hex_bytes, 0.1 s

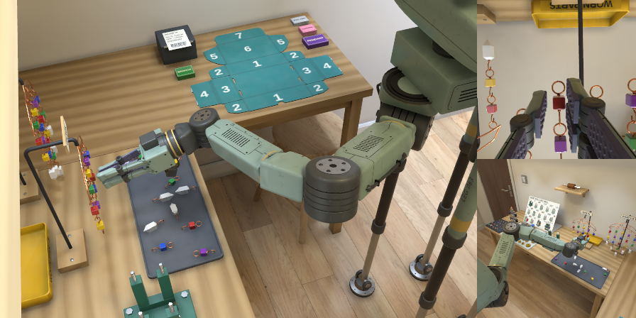R -327 801 768, -92 24 -31, 31 -3 -95, 19. Base. Camera 983, -3 71 71, 100 4 0

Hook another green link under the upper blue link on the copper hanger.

81C7BC7D880C9018FAD6E800800800
